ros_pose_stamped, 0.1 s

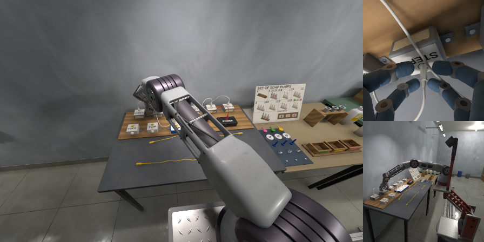R 1004 307 82, 47 -20 -86, 39 92 0, 22, tips 18 -19 131, 18 19 130, -18 13 146, -18 -13 146. Base. Head -6 45. Camera 231 182 692, 71 -7 -70, -10 -100 0
pose: {position: {x: 1.0041, y: 0.3067, z: 0.0823}, orientation: {x: 0.191, y: 0.945, z: -0.054, w: 0.261}}
gripper: {position: 0.0221}
thumb: {thumb_x: 0.0184, thumb_y: -0.0189, thumb_z: 0.1309}
index: {index_x: 0.0184, index_y: 0.0192, index_z: 0.1304}
middle: {middle_x: -0.0184, middle_y: 0.0134, middle_z: 0.1463}
ring: {ring_x: -0.0184, ring_y: -0.0133, ring_z: 0.1461}
base: {forward: 0.0000, left: 0.0000, turn_left: 0.000}
head: {pan: -0.100, tilt: 0.780}

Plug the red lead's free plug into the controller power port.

pose: {position: {x: 1.0017, y: 0.3079, z: 0.0868}, orientation: {x: 0.191, y: 0.945, z: -0.054, w: 0.261}}
gripper: {position: 0.0224}
thumb: {thumb_x: 0.0184, thumb_y: -0.0193, thumb_z: 0.1308}
index: {index_x: 0.0184, index_y: 0.0196, index_z: 0.1305}
middle: {middle_x: -0.0184, middle_y: 0.0135, middle_z: 0.1463}
ring: {ring_x: -0.0184, ring_y: -0.0139, ring_z: 0.1466}
head: {pan: -0.101, tilt: 0.780}
